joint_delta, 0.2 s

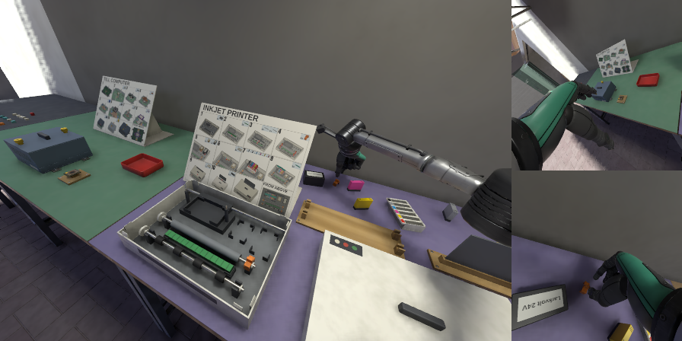R joints 93 63 -85 70 51 -77 79, 607 -553 62, 2 0 -100, 39 -92 1, 8, tips 15 30 124, 16 64 125, 6 43 74, -10 40 66, -21 40 59. L joints 78 70 -19 104 68 -88 20, 532 395 374, 34 1 -94, -94 -1 -34, 96, tips 15 12 123, 21 -106 124, 4 -106 125, -13 -107 122, -28 -104 102. Torso joints 197. Base. Camera 169 -31 440, 78 -30 -56, -32 -94 6

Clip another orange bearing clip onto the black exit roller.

R486498498497497513509501t500500500i500500500m500500500r500500500l500500499 L501499499500499500500500 B500500500
